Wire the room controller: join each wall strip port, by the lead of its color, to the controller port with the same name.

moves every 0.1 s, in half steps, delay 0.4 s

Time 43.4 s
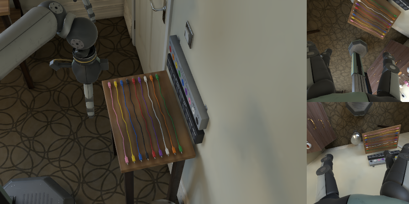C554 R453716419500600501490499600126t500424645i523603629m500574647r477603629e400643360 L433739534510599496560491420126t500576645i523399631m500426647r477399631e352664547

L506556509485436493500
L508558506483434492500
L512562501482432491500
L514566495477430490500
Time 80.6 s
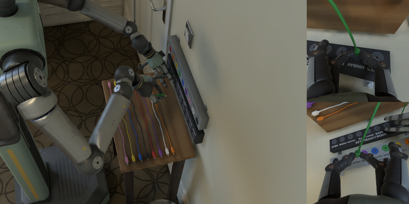C554 R511819492563575519490484598008t500485644i523580645m500510646r477577645e447789397 L523858556560579490494517598006t500511643i523423646m500487645r477422645e411777590

hold
L518494502
L512494501
L508494500
L504494499
L500494498
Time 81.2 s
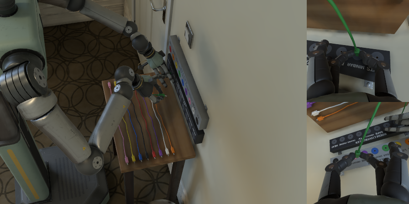C554 R511819492563575519490484598008t500485644i523580645m500510646r477577645e447789398 L523858556560579490494517598005t500510643i523423646m500487645r477422645e411777590

L497496497t500478488m500536478
Lt500492497m500514495
Lt500500499m500500501
L499496498t500500499m500499500
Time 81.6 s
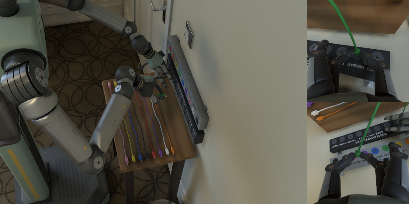C554 R512820492563575519490484598008t500485644i523580645m500510646r477577645e447789397 L523858556561579490493517598006t500511643i523423646m500487645r477422645e410777591

Lt500500499
Lm500500499
Lt500501499m500498499
Lt500502499m500497499
